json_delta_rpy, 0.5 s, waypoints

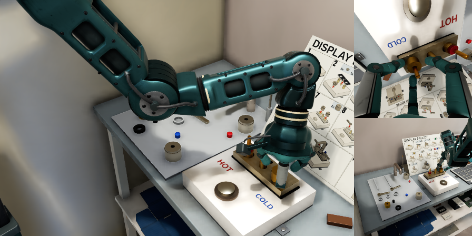R 427 -286 96, 21 13 -97, 83 50 25, 49, tips 0 -29 152, 34 20 153, -25 15 152. Base. Camera -131 -602 693, 52 61 -59, 74 -67 -4

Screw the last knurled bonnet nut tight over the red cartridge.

{"arm": {"position": {"x": 11.2, "y": 42.0, "z": 51.6}, "rotation": {"roll": -10.7, "pitch": -8.1, "yaw": 8.1}, "grip": 0.27, "thumb": {"thumb_x": 0.0, "thumb_y": 3.4, "thumb_z": -1.0}, "index": {"index_x": -9.2, "index_y": -5.4, "index_z": -2.8}, "middle": {"middle_x": 4.6, "middle_y": -2.2, "middle_z": -2.0}}}
